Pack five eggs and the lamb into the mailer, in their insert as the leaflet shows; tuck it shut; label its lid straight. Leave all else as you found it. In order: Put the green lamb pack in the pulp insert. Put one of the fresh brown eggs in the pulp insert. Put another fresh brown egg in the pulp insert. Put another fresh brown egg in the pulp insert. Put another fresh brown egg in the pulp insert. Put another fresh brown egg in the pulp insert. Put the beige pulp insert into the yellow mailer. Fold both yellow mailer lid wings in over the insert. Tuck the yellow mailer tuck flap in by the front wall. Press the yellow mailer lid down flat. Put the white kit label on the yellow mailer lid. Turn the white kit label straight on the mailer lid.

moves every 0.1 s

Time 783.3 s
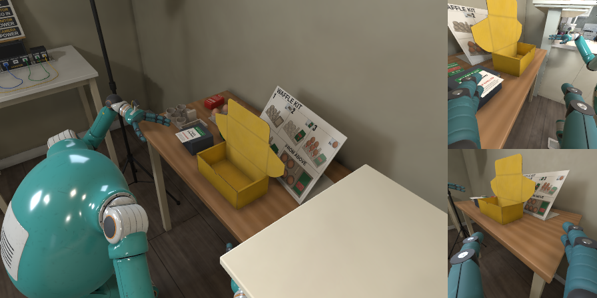C539 R527704385521513597598491480126t500425646i512574647m488574647e454739337 L433696525582526449448498415126t500575645i512426647m488426647e340741551

hold
L500501500
R500501500e499499501 Le499500497
Re498497502 Le497498495
Re497496503 Le496497492
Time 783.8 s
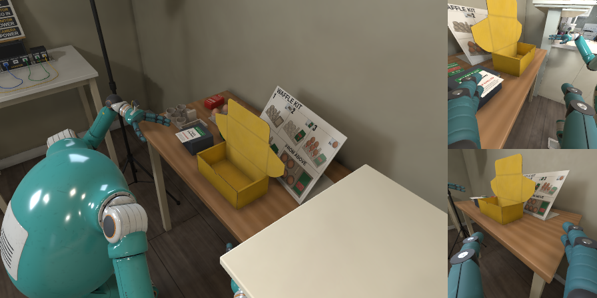C539 R527704385521513597598491480126t500425646i512574647m488574647e453739337 L433696525582526449448498415126t500575645i512426647m488426647e340740550

R500501500e497495504 Le495496490
Re496493504 L500501500e494495488
Re495491505 L500502500e493494486
Re495490505 Le492492484
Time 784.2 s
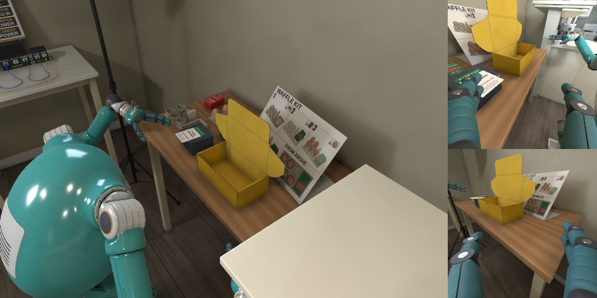C539 R527704385521513597598491480126t500425646i512574647m488574647e452736339 L433696525582526449448498415126t500575645i512426647m488426647e337738545

Re494489506 Le492490483
R500502500e494488506 Le492489482
Re495487507 Le492488482
Re495487507 Le492487482
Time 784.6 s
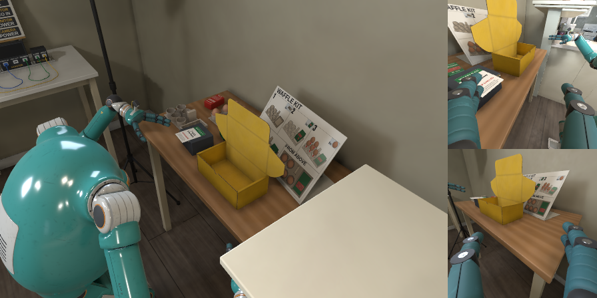C539 R527705385521512597598491480126t500425646i512574647m488574647e449731342 L433696525582526449448499415126t500575645i512426647m488426647e334734538

Re495486506 Le492486482
R501500500e495486506 Le493485482
Re496485506 Le493484482
R500500500e496486506 L499501500e494484483
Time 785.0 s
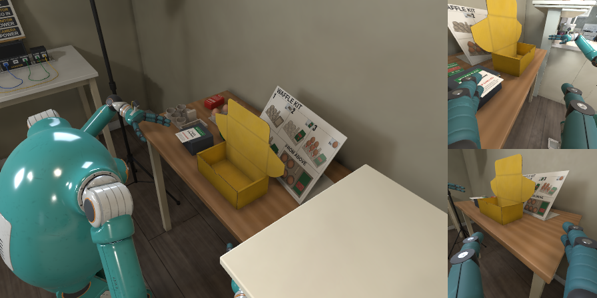C539 R527704385521512597598491480126t500425646i512574647m488574647e447725345 L433696525582526449448498415126t500575645i512426647m488426647e331727530

Re496488505 L499500500e495486486
R500500500e497491503 L500500500e497488490
Re498493502 L500499500e498491493
R500499500 L500498500e499493495
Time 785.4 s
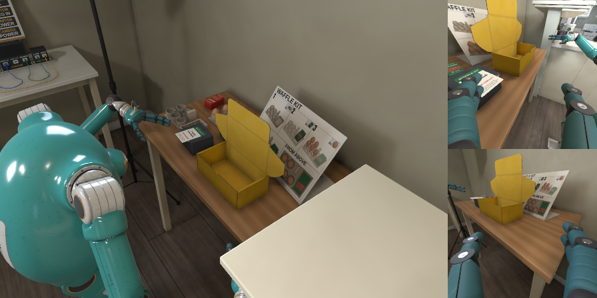C539 R527704385521513597598491480126t500425646i512574647m488574647e446721347 L433696525582526449448498415126t500575645i512426647m488426647e329722525

R500498500 Le499495497
hold
hold
R500499500
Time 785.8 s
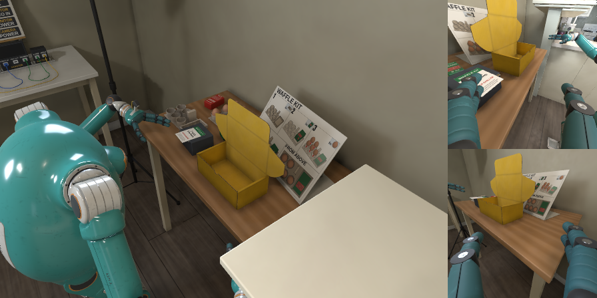C539 R527704385521513597598491480126t500425646i512574647m488574647e446720347 L433696525582526449448498415126t500575645i512426647m488426647e329721524

hold
hold
Rt500505500i500495500m500495500 L499498509503500504500t500495500i500505500m500505500
Rt500512500i500488500m500488500 L498498518505501508500t500492503i500506502m500506502
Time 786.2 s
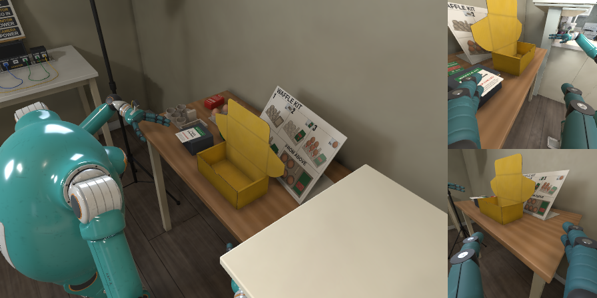C539 R527704385521513597598491480126t500426646i512573647m488573647e446720347 L433696526581529450448498415126t500574646i512427647m488427647e329720526

L497499527508501512500t500497500i500503500m500503500
Rt500510499i500490499m500490499 L496500532510501514500t500492502i500506502m500506502
Rt500507499i500489499m500489499 L496498534510500515500t500482503i500514503m500514503
Rt500506500i500489500m500489500 L496498534510500516500t500499500i500502500m500502500
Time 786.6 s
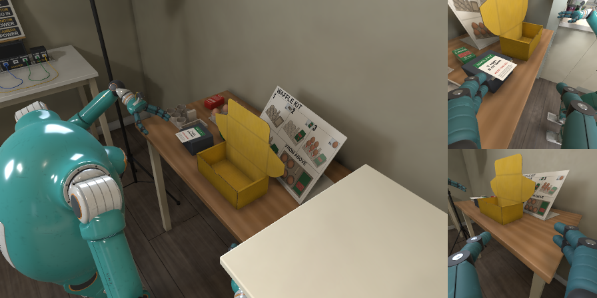C539 R527704385521513597598491480102t500440645i512558647m488558647e446720347 L431696539573550454447499415112t500564648i512435649m488435649e331708540

Rt500506500i500488500m500488500 L496499534511501516500t500494501i500506501m500506501
Rt500506500i500487500m500487500 L497499535511501516500t500512496i500491497m500491497
Rt500507500i500488500m500488500 L497499535511500516500
Rt500508500i500488500m500488500 L496499534511500515500t500509497
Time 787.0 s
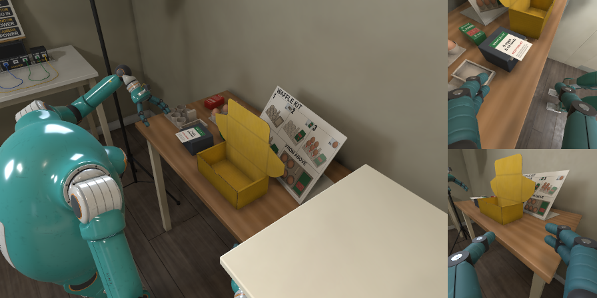C539 R527704385521513597598491480080t500447645i512544646m488544646e446720347 L429697554558572462446499416116t500567647i512434648m488434648e336693551

Rt500509500i500488500m500488500 L496499533511501515500i500497499m500497499
Rt500509500i500488500m500488500 L497498532510501515500
Rt500509500i500488500m500488500 L498498526508500512500e511470513
Rt500509500i500488500m500488500 L498499519506500509500e506477509
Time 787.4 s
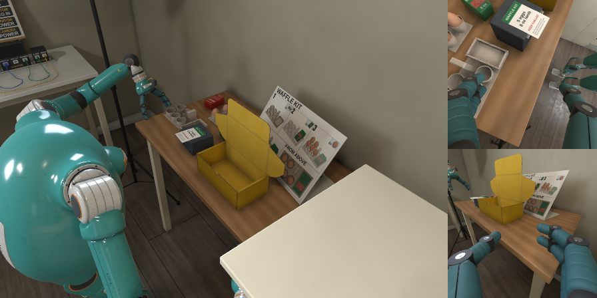C539 R527704385521513597598491480057t500457646i512530647m488530647e446720347 L428697567541587473445500416123t500571645i512431647m488431647e342680558

Rt500512500i500495500m500495500 L498500511504500505500
Rt500512500i500495500m500495500
Rt500512500
Rt500502500
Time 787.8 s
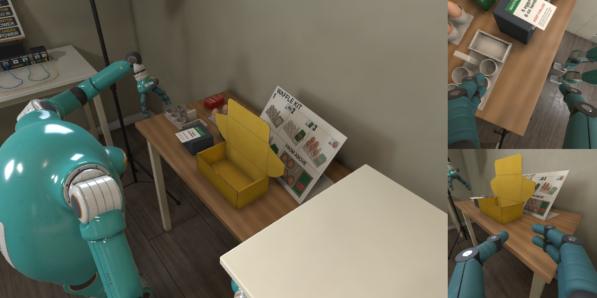C539 R527704385521513597598491480036t500470646i512523647m488523647e446720347 L427697570537590476445500416123t500571645i512431647m488431647e343677559

Rt500502500
Rt500504499i500498499m500498499 B501502496
Rt500515496i500490497m500490497 B502507487
Rt500505500i500501500m500501500 B504513477
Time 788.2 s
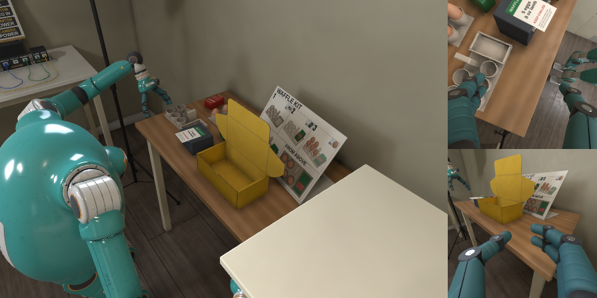C539 R526704383522513597597491479027t500476645i512520646m488520646e444720347 L429697570536590476444500417123t500571645i512431647m488431647e344677561

Rt500506498i500496499m500496499 B506518467
Rt500496502i500505502m500505502 B508523457
B510527449
R500500500 B511531443
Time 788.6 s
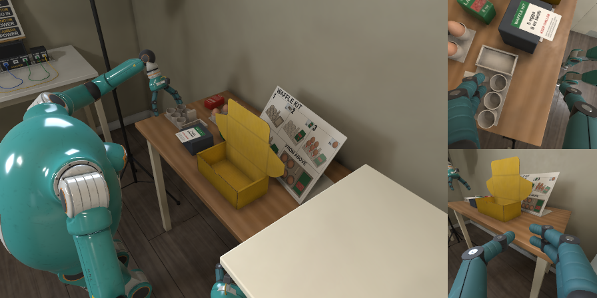C539 R515704375534513593594491467025t500478645i512520646m488520646e430720349 L441697573533590471434500425123t500571645i512431647m488431647e357677573

L500500501 B512533438
Ri500501500m500501500 B513535435
B513536433
B513535434
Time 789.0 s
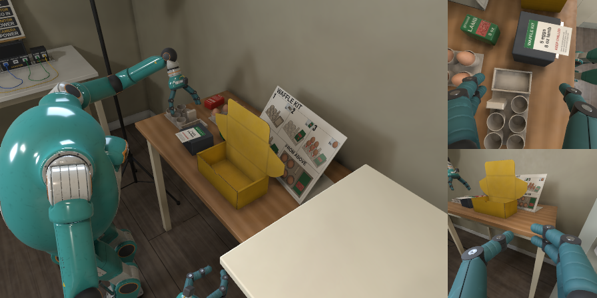C539 R496704366551513585586491450028t500477645i512522647m488522647e407720356 L462697573527590465421500439123t500571645i512431647m488431647e379677590

B512534436
B512532440
B511529445
B509525452
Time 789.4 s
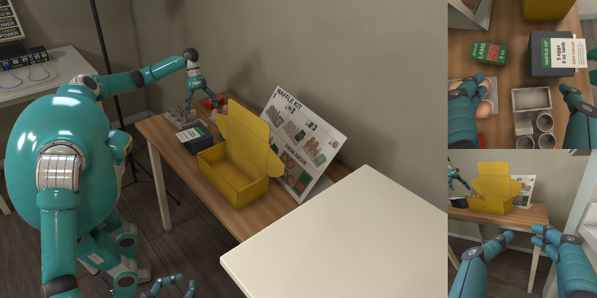C539 R477704360566513574575491435028t500477645i512522647m488522647e388720366 L481697570520590461411500454123t500571645i512431647m488431647e403677601

B507521460
B505516470
B503510481
B501505491
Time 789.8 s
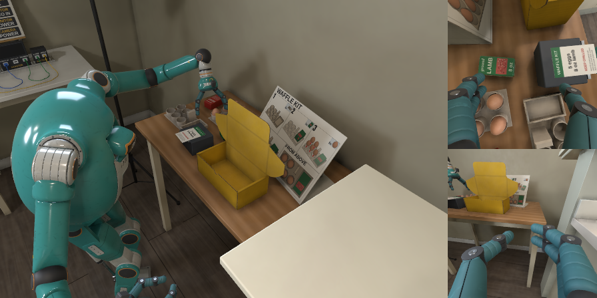C539 R467704358573513568569491428028t500477645i512522647m488522647e379720373 L491697567516590459407500463123t500571645i512431647m488431647e416677606

hold
hold
hold
hold
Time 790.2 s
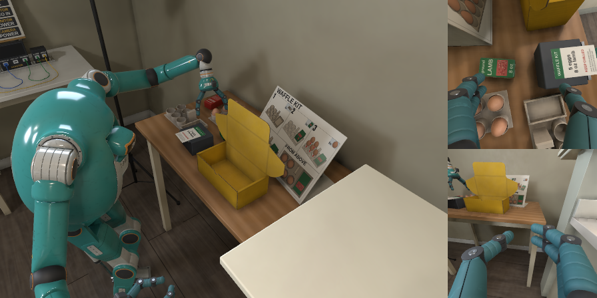C539 R466704358573513567568491428028t500477645i512522647m488522647e378720373 L491697567516590459407500463123t500571645i512431647m488431647e416677606

L512507500
L525515500
L537522500
L542525500
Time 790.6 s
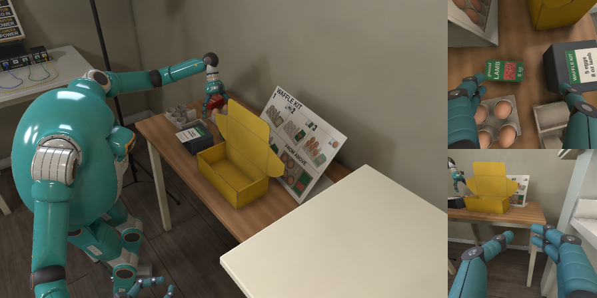C539 R466704358573513567568491428028t500477645i512522647m488522647e378720373 L501702567516590459407500463123t500571645i512431647m488431647e422678601

L537522500
L528516500
L515508501501500499500
L505504500
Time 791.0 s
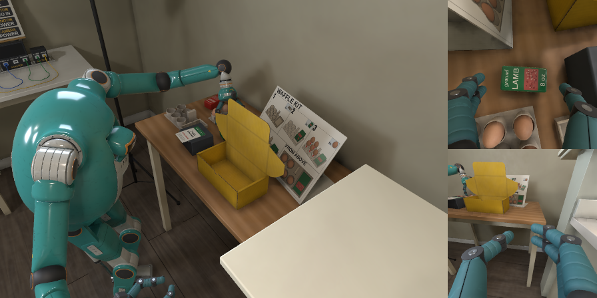C539 R466704358573513567568491428028t500477645i512522647m488522647e378720373 L513709567516590459407500464123t500571645i512431647m488431647e431676594

hold
L500500500500500500500
hold
hold
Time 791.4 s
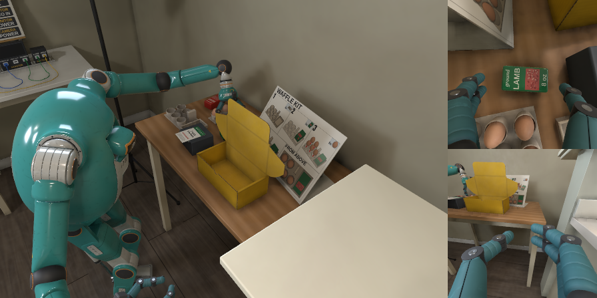C539 R466704358573513567568491428028t500477645i512522647m488522647e378720373 L513709567516590459407500464123t500571645i512431647m488431647e431676594

L499509494500501500500
L499517489
L499521490
L500519496
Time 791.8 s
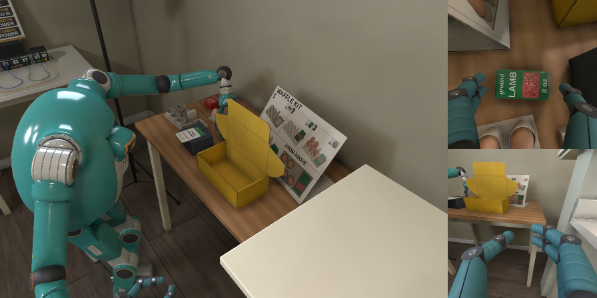C539 R466704358573513567568491428028t500477645i512522647m488522647e378720373 L513716563515590459407500465123t500571645i512431647m488431647e431679593

L500519499
L500516500
L500510500
L500504500
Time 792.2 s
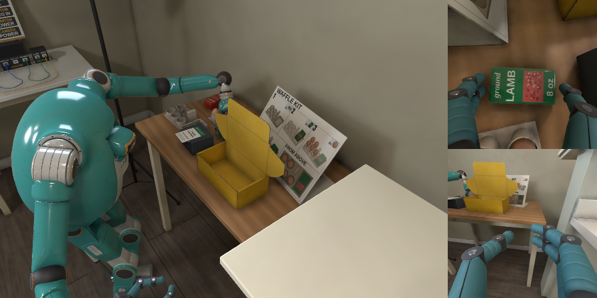C539 R466704358573513567568491428028t500477645i512522647m488522647e378720373 L513722563515590459407500464123t500571645i512431647m488431647e430682592

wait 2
Lt500495500i500504500m500504500
Lt500494500i500505500m500505500
hold
Lt500497500i500504500m500504500
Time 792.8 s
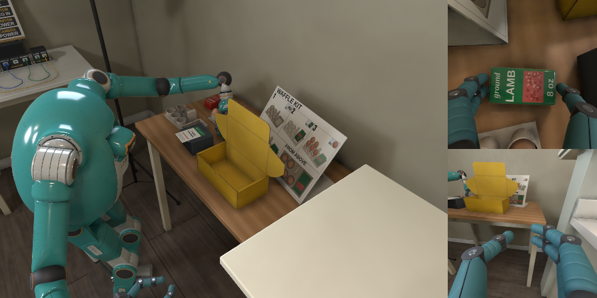C539 R466704358573513567568491428028t500477645i512522647m488522647e378720373 L513722563515590459407500464111t500565645i512437647m488437647e430682592

Lt500498500i500504500m500504500
Lt500498500i500504500m500504500
Lt500497500i500504500m500504500
Lt500497500i500504500m500504500
Lt500497500i500504500m500504500
Lt500497500i500504500m500504500
Lt500500501i500501500m500501500
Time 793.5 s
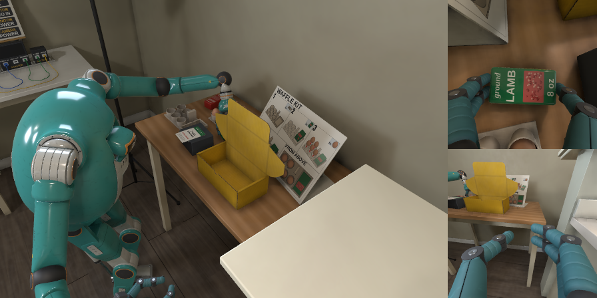C539 R466704358573513567568491428028t500477645i512522647m488522647e378720373 L513722563515590459407500464102t500561646i512442647m488442647e430682592

Lt500492502i500506501m500506501
Lt500483502i500512501m500512501
Lt500477501i500516501m500516501
Lt500479501i500516501m500516501
Lt500478500i500518501m500518501
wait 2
L500489500e501499500
L498477501e501494502
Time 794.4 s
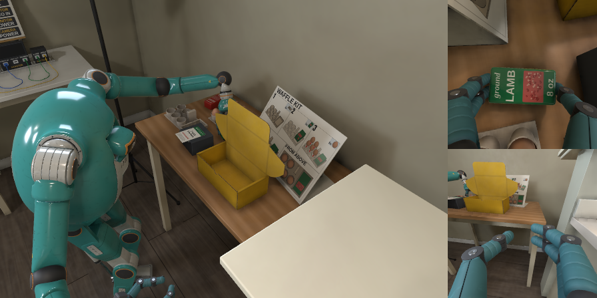C539 R466704358573513567568491428028t500477645i512522647m488522647e378720373 L513721563515590459407500464098t500559646i512443647m488443647e430682592

L492469503500499499500
L482467506500497500500
L471469509500495501500
L465469512500494500500
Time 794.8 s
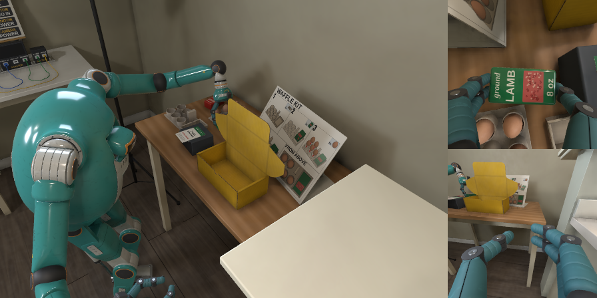C539 R466704358573513567568491428028t500477645i512522647m488522647e378720373 L505707566517590460408500460098t500559646i512443647m488443647e425679599

L460473514499494500500
L456478514499493500500e463499525
L454487515500493501500e458502523
L453496515500492501500
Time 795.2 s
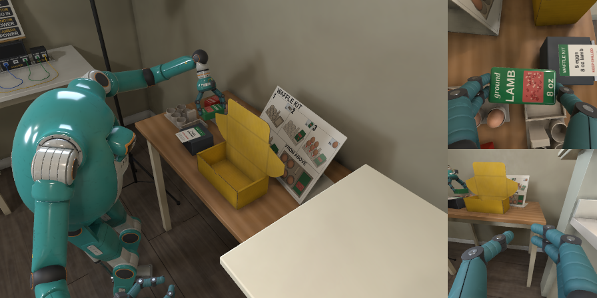C539 R466704358573513567568491428028t500477645i512522647m488522647e378720373 L487698572522590462413501451098t500559646i512443647m488443647e409678610

L454505515499492501500
L457512514499494500500
L466514511500495500500
L477512508500496501500
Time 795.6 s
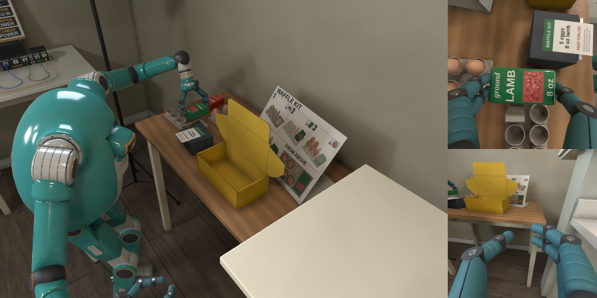C539 R466704358573513567568491428028t500477645i512522647m488522647e378720373 L469702578526590464418501442098t500559646i512443647m488443647e388679616

L489507504
L496502501
hold
L500500500
hold
